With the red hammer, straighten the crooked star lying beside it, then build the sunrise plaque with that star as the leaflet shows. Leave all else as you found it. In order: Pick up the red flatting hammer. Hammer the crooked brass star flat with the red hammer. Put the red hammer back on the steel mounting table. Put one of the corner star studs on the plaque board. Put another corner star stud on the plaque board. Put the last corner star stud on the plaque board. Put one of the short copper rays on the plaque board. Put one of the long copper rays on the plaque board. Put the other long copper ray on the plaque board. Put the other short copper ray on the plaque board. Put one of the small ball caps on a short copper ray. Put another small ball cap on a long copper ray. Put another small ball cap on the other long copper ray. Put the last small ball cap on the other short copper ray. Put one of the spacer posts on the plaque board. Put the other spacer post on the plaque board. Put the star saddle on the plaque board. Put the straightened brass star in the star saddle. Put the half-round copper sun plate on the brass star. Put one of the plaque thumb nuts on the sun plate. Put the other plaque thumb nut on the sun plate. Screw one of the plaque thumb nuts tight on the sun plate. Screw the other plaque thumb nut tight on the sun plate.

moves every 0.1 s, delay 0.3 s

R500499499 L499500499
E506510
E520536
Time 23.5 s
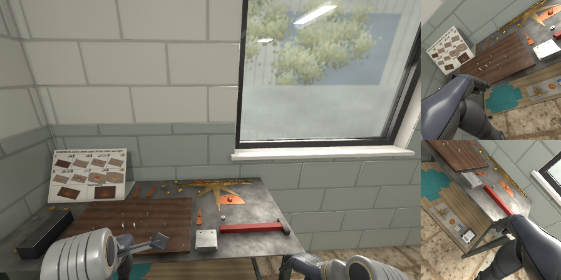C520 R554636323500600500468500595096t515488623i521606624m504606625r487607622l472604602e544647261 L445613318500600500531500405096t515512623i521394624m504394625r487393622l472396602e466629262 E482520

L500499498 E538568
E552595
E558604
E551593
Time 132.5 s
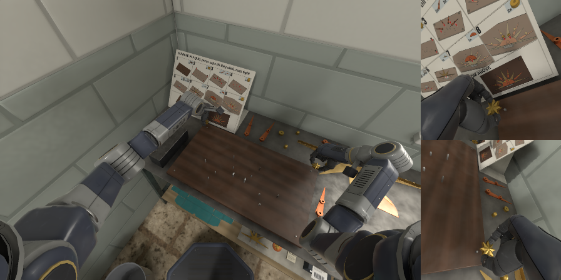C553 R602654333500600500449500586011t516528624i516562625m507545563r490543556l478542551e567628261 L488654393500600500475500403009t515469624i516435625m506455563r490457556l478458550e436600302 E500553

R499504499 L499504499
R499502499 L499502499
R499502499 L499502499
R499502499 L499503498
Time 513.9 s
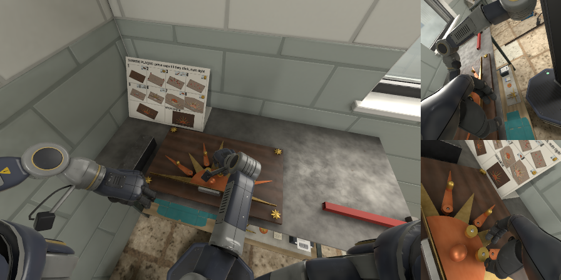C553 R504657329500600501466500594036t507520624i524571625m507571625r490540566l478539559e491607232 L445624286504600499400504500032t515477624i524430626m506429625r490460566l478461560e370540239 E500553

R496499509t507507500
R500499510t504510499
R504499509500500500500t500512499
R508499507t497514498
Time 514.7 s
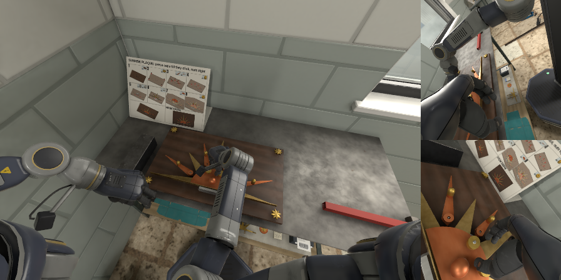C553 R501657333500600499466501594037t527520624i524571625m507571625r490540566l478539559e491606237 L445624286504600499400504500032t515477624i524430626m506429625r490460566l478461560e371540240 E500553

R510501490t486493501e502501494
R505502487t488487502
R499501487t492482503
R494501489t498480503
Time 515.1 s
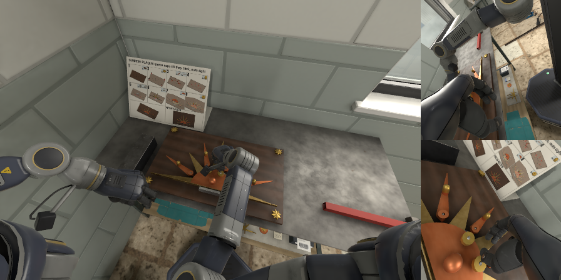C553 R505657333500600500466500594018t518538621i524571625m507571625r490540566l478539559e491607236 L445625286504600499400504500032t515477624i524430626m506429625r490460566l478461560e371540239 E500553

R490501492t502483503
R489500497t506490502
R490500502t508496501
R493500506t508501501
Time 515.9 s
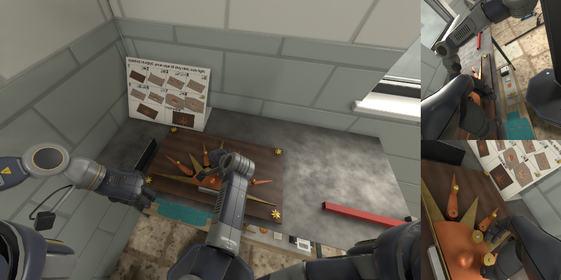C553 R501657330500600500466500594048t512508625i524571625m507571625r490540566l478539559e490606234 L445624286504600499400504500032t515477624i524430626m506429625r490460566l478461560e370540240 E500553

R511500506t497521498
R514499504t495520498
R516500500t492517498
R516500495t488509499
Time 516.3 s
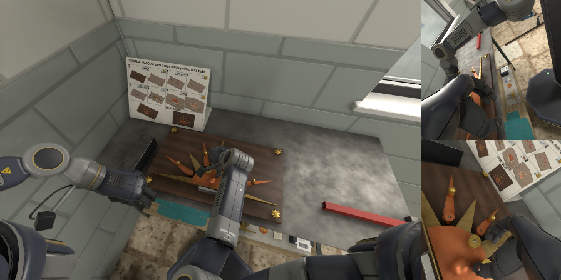C553 R501657333500600499466501594044t526512625i524571625m507571625r490540566l478539559e491606238 L445624286504600500400504500032t515477624i524430626m506429625r490460566l478461560e371540240 E500553

R512500491t485500500
R506501488t485492502
R500501487t486486503
R498501488t488479505
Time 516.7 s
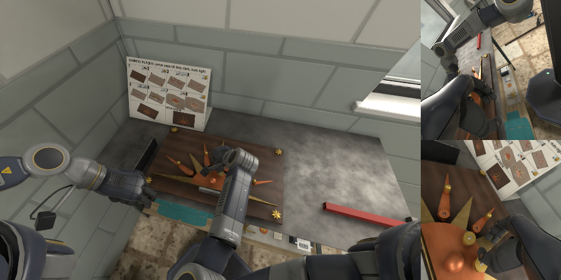C553 R505657332500600500466500594017t523540620i524571625m507571625r490540566l478539559e492607236 L445624286504600499400504500032t515477624i524430626m506429625r490460566l478461560e371540239 E500553

R498501491t494473506
Rt496471505e497497498
Rt501472504
Rt506482502
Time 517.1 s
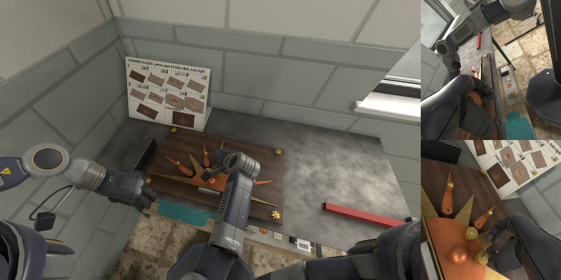C553 R504657329500600501466499594015t505541619i524571625m507571625r490540566l478539559e492607232 L445624286504600499400504500032t515477624i524430626m506429625r490460566l478461560e371539239 E500553

Rt511500501
Rt510509501
Rt507511500
R501499500t503507500
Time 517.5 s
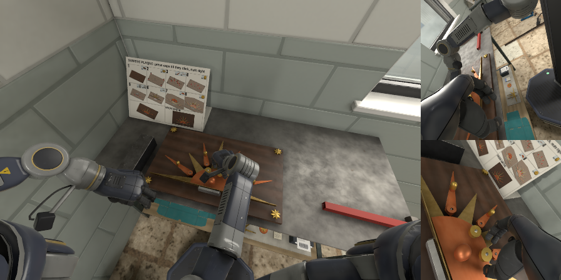C553 R504657329500600500466500594046t506510624i524571625m507571625r490540566l478539559e491606233 L445624286504600499400504500032t515477624i524430626m506429625r490460566l478461560e371540239 E500553

Rt502507499
Rt502508499
Rt502509499
Rt502510499
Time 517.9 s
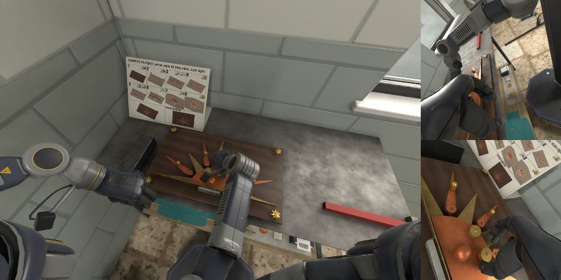C553 R504657329500600500466500594039t514517625i524571625m507571625r490540566l478539559e491606233 L445624286504600499400504500032t515477624i524430626m506429625r490460566l478461560e370540239 E500553

R501500497501497501500t501508499i500498500m500498500
R503500491503493502500t501515498i499495499m500495499r500500498l501500499
R504500490504482502500t502522495i499491498m499491497r500500497l501500497
R503500495502467501500t500501500i500502500m500501500r500500501l500500501
R502499499501467501500t500495501i501498501m500498501e528527525
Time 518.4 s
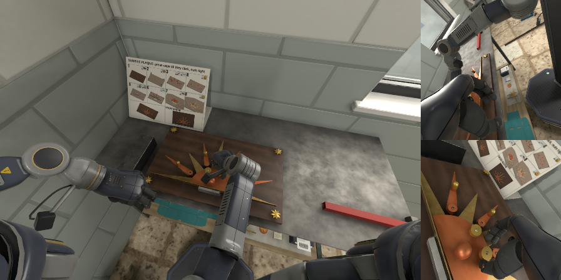C553 R505657327499600502461498592032t515522624i524569625m507569625r490540565l479539559e493608231 L445624286504600499400504500032t515477624i524430626m506429625r490460566l478461560e370540239 E500553

R502500500500482501500m500499502
hold
R501500498500500500500i500495500m500495500
Ri500495500m500495500
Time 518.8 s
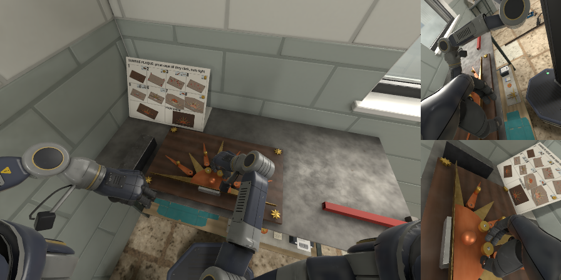C553 R505657326497600503429496571026t516524624i524565625m506565625r490540566l478539560e503618237 L445624286504600499400504500032t515477624i524430626m506429625r490460566l478461560e370540239 E500553

Ri500495500m500495500
Rt500504499i499498499m500499499
Rt501514497i498494497m500495497r500500498l501500498
Rt502524493i498489496m500490495r500500497l501500497
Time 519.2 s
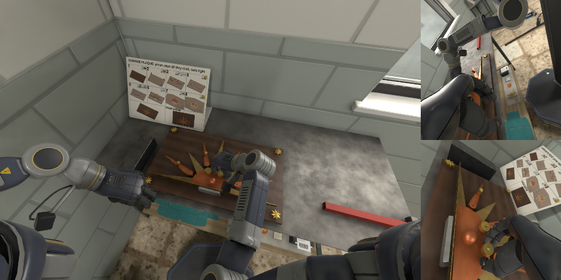C553 R505657326497600503429496571024t515523625i524562626m506561626r490540566l478539560e503619237 L445624286504600499400504500032t515477624i524430626m506429625r490460566l478461560e371540239 E500553

Rt503529489i497484494m499486493
Rt502524492i498486495m499488495r500500497l501500497
Rt503524491i497485494m499488494r500500497
R501499499500510500500t502517495i498488496m500492496r500500497l500500498
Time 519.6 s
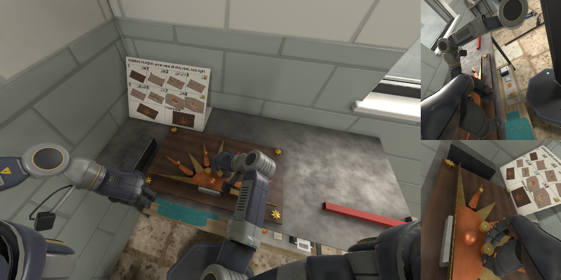C553 R505658326497600503429496571016t515529623i524561625m506560624r490540564l479539557e503619237 L445624286504600499400504500032t515477624i524430626m506429625r490460566l478461560e370540239 E500553

R501499499500529500500t502520493i498487495m500490495r500500497l500500498e476478477
R501500499500542500500t502518494i498488496m500491496l500500498
R501500498500546499500t502519494r500501497l500501498
R501500498500543499500t503522492i498487495m499490495l500501498e466450482
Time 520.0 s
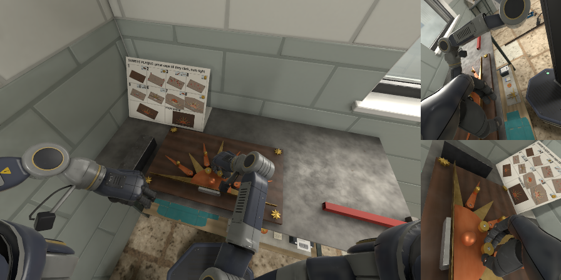C553 R505657326497600503445496583016t515529623i524561625m506560624r490540560l479540555e498614232 L445624286504600499400504500032t515477624i524430626m506429625r490460566l478461560e370540239 E500553

R500500498500537499500t503524491i498485494m499488494l500501498e472453493
R500500499500533500500t504525491i497484494m499487494r499501499e476457501
R500499499501523500500i497484494l500501499e485470504
R500499499501510500500r500501499
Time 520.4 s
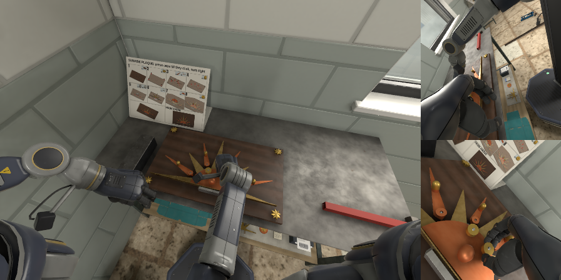C553 R506658326500600504505496600016t514530623i524561625m506560624r490541557l479541552e484594225 L445624286504600499400504500032t515477624i524430626m506429625r490460566l478461560e371540239 E500553

hold
hold
R500500499499511500500t504518494i497488496m501491496r499501499e500500500
R499500499499522500500t504517494m501492496e501502500
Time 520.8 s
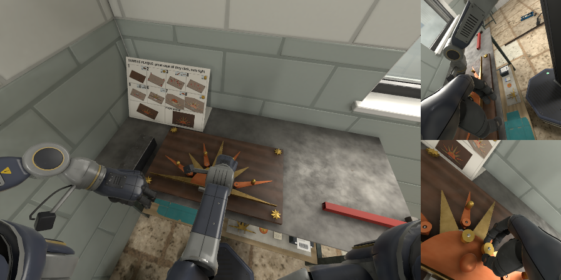C553 R505658326501600504525496597016t514530623i524561625m505560624r490542557l478542551e480587226 L445624286504600499400504500032t515477624i524430626m506429625r490460566l478461560e371540239 E500553

R499500499500527500500t504520493i498487495m500490495e504510500
R499500499500529500500t504523492i498485495m499488495e509521502
R499500500500536500500t505526490i498484494m499487494r500501500e513530511
R499499500500542500500e514532523
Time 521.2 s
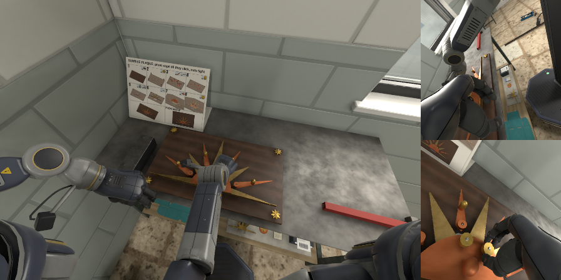C553 R505658326502600503550496587016t514529623i523561625m506560624r489542556l478542551e481588226 L445624286504600499400504500032t515477624i524430626m506429625r490460566l478461560e370540239 E500553

R500499500500530499500t507526490i497485494
Rt508525490m500486493e503507510
hold
Rt510526490
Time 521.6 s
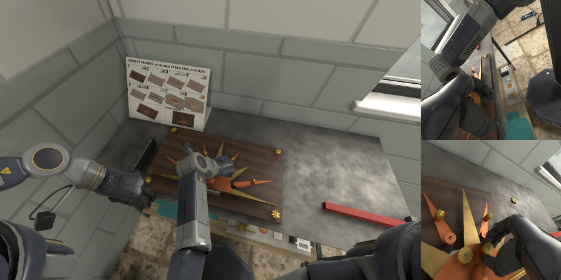C553 R505658326504600502585495552015t511530623i525560625m506561625r490543556l478542551e486599232 L445624286504600499400504500032t515477624i524430626m506429625r490460566l478461560e370540239 E500553

Rt508521493i497488496m499489495
Rt502508498i499495498m499496498
Rt499500500i500501500m500501500
Rt500498500i500502500m500502500
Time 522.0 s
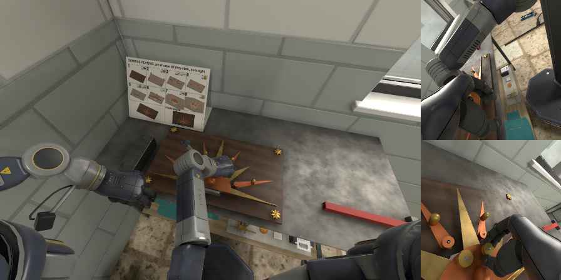C553 R505658326504600502586495551016t513529623i524560625m506560625r490543556l478542551e486600232 L445624286504600499400504500032t515477624i524430626m506429625r490460566l478461560e370540239 E500553

Rt500497500i500503500m500503500
Rt501496500i500503500m500503500
Rt502496500i500506500m500505500r500500503l500500502
Rt502499501r500498506l500499503
R502500498500499500500t502500501r500499503
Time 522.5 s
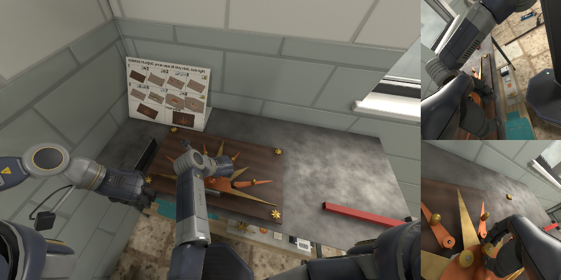C553 R505657326504600502586496551022t512527623i524563625m506564625r490543556l478542551e486600232 L445624286504600499400504500032t515477624i524430626m506429625r490460566l478461560e371540239 E500553

R501500498500483501500t502500501r500498505l501498505e514516485
R501499497500464501500m500501500r500499505l501499503
R502499497500455500500l500500503e526522471
R502499498500452500500l500500502
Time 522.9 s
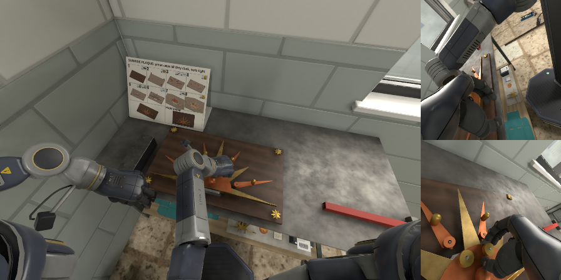C553 R505657326503600502584496554028t514525624i524569625m506568625r490542561l478541554e489602230 L445624286504600499400504500032t515477624i524430626m506429625r490460566l478461560e371540239 E500553

R502499500501452500500t500497501e534529488
R503499501501453500500
R502499500501454500500t500499500l501500501
R502500500501453501500t499500500
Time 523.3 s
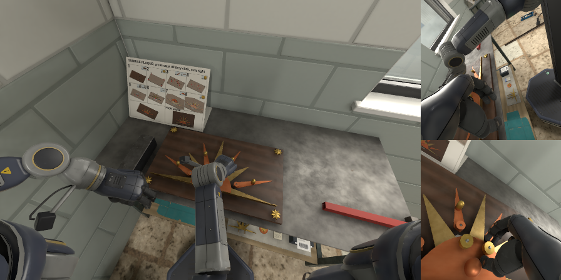C553 R505657326501600503532497595029t515525624i524569625m506569625r490541565l478540558e501613221 L445624286504600499400504500032t515477624i524430626m506429625r490460566l478461560e370540240 E500553

R502500500500452501500t499503499i500499500
R502500499500464501500t499506500i500495500m500495500
R502501498500483501500
Rt500505500i500495500m500495500l500499500
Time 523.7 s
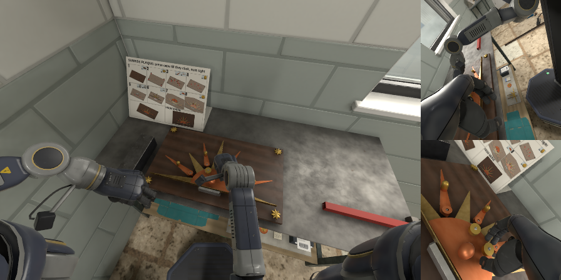C553 R505657326499600504463496593030t515524625i524569625m506569625r490541566l479540559e525629229 L445624286504600499400504500032t515477624i524430626m506429625r490460566l478461560e370540239 E500553

Rt500499500i500495500m500495500
Ri500495500m500495500
Ri499500500m500495500
Rt501510498i499496499m500498499
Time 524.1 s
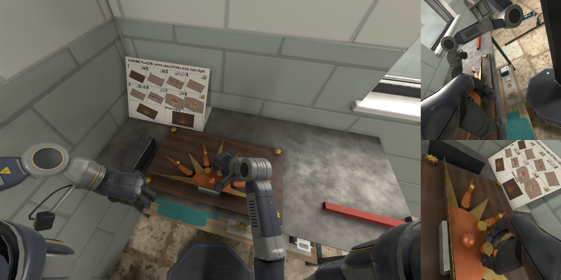C553 R505657326498600504442496581020t514528625i524563626m506563625r490541566l479539559e531631232 L445624286504600499400504500032t515477624i524430626m506429625r490460566l478461560e370540239 E500553

Rt502522494i498491497m500494497r500500498l500501498
R501500499500512500500t504531488i498485495m499489494r500500497l501500497
R500500499500531500500t504527490i498486495l501501497
R500500499500543500500t505527489r500500497l501501497
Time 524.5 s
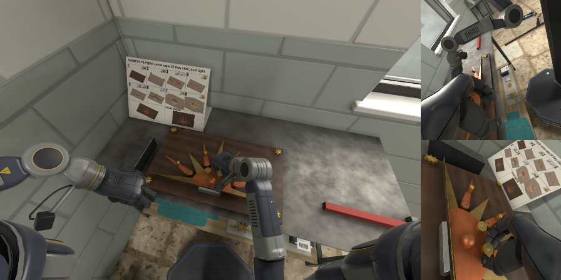C553 R505657326497600504442496582018t514529624i524562626m506561625r490541566l479539559e531631232 L445624286504600499400504500032t515477624i524430626m506429625r490460566l478461560e370540239 E500553

R500500499500547499500t507529488i497485494m500487494r500500497
R500500499500544499500l500500498
R500500499500539500500t510528488m500486493r500501497l500500498
R500499500500527500500t513528489m500485493l500500498
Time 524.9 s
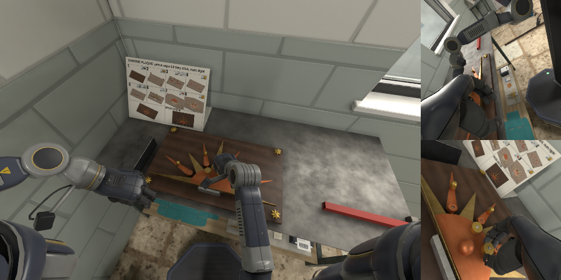C553 R505657326499600504486496599015t511531624i525561625m505562625r490541562l479540555e510621222 L445624286504600499400504500032t515477624i524430626m506429625r490460566l478461560e370540240 E500553

R501498500501512499500
Rt517528489m500484492r500501498l500501498
R502499500500501500500
hold
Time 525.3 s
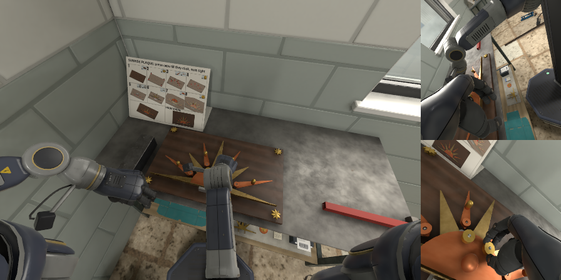C553 R505657326501600503533496594013t506533623i525559625m506563625r490541559l479540553e498610220 L445624286504600499400504500032t515477624i524430626m506429625r490460566l478461560e371540240 E500553

Rt513529488m498484492r500501498l500501499
R501500499500513500500
R501500499500531500500
R501500499500543500500
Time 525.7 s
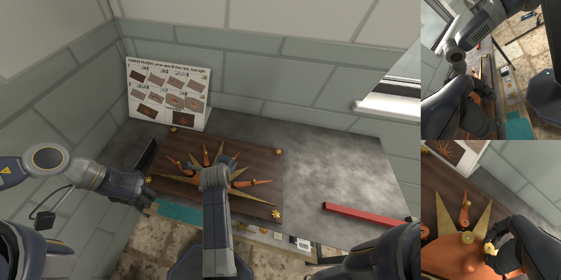C553 R505657326501600504534496594014t511532624i525559625m507563625r490542557l478541551e498610221 L445624286504600499400504500032t515477624i524430626m506429625r490460566l478461560e371540240 E500553

R501500500500546500500e484489531
R502499500500535500500t513528488e494500527
R502499499501517499500
hold
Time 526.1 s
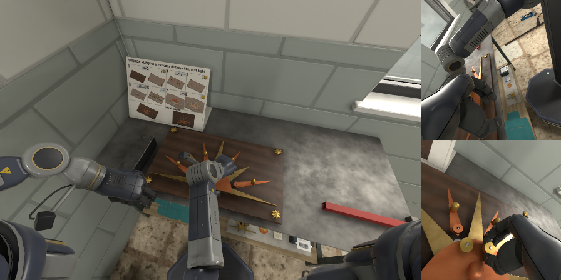C553 R505658326502600502573497569014t512532623i525559625m505563625r490543556l478542551e489603229 L445624286504600499400504500032t515477624i524430626m506429625r490460566l478461560e371539239 E500553

hold
Rt513527489
Rt507513496i498494498m500492497
Rt500499500i500501500m500500501
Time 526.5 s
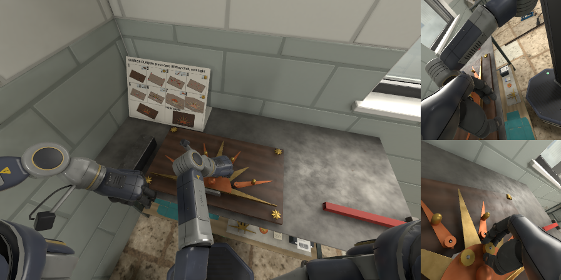C553 R505657326504600502586495551014t512532624i525559625m505563625r490543556l478542551e489604232 L445624286504600499400504500032t515477624i524430626m506429625r490460566l478461560e371539239 E500553

Rt500498500i500502500m500501500
Rt501498500i500503500m500503500
R502500498500500501500t501497500i500503500m500504499
Rt502495500i500507500m500505500r500499502l500499502
Rt503495500i499507500m501502500r500499503l500499503
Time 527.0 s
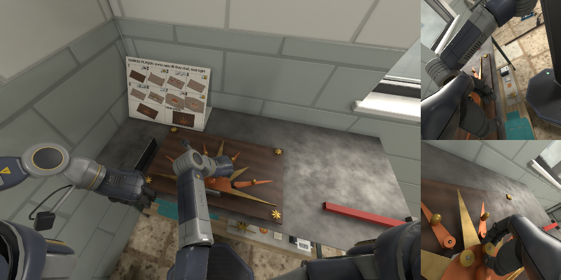C553 R505657326504600502586495550019t511529624i526561625m505565626r490543556l478542551e489604232 L445624286504600499400504500032t515477624i524430626m506429625r490460566l478461560e371539239 E500553

Rt504496500i498505500r500498507l501498506
R500499499500486500500t503497501r500500505l501499504
R500499499499464500500t502498501r500499503
R501499498500452500500m500501500r500500502l501499503
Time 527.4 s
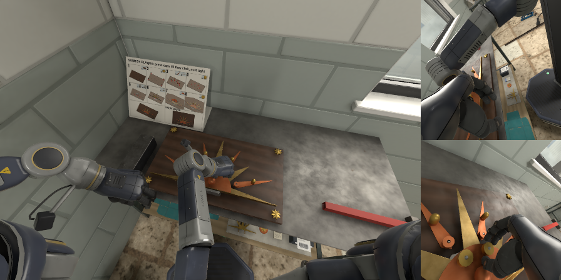C553 R505657326503600502586496550029t514525624i525569625m506569625r490541559l478541554e489604232 L445624286504600499400504500032t515477624i524430626m506429625r490460566l478461560e371539239 E500553

R502499497500450501500t499496501e530523476
R502499498501452500500r500500502
R502499501501453500500r500500502l500500501e545535498
R502499501501454500500t499500500l500500501
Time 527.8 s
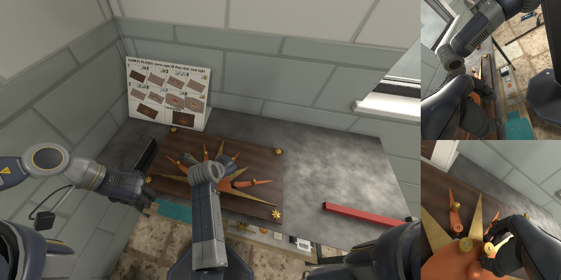C553 R505657325501600502541497591030t517524624i524569625m506569625r490541563l479539558e498611221 L445624286504600499400504500032t515477624i524430626m506429625r490460566l478461560e371540239 E500553

R501500500501456501500
R501500500500458501500t499502500
R501500500500460501500t499503500m500498500
R501500498500472501500t499506500i500496501m500495500
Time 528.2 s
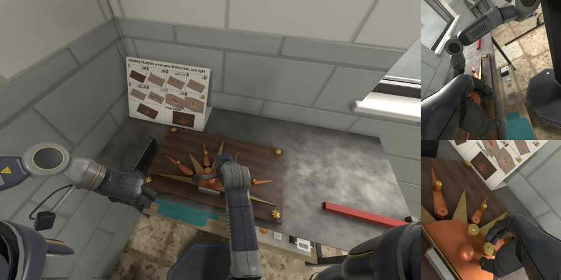C553 R505657326499600504474496597032t516523625i524569625m506570625r490541565l479539559e519626224 L445624286504600499400504500032t515477624i524430626m506429625r490460566l478461560e370540239 E500553

Rt500506500m500495500
Rt500506500i500495500m500495500
R500500499500500500500t500501500i500493500m500495500
Ri500494500m500495500
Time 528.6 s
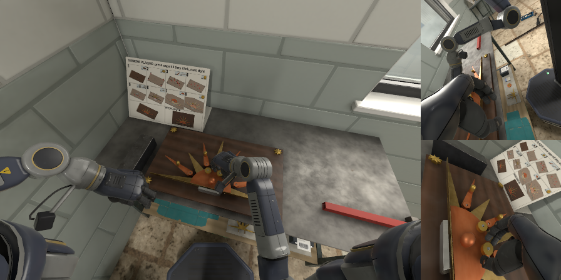C553 R505657326498600504439496579023t515528625i524566626m506566626r490541565l479539560e535632233 L444624286504600499400504500032t515477624i524430626m506429625r490460566l478461560e370540239 E500553

Rt501504499i500498499m500499499
Rt502517495i499495497m500495497r500500499l500500499
Rt503528490i498490496m500490495r500500497l500500497
R501500499500512500500t504534487i497485495m499486494l501500497e480494489
